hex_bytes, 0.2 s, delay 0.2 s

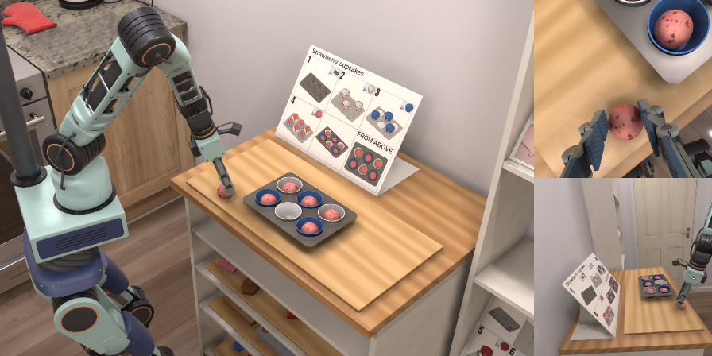R -115 1123 1471, 27 96 9, 29 0 -96, 41. Camera 1180, 0 60 80, 100 1 0

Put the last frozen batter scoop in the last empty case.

8A584C6BF80080080EB9D
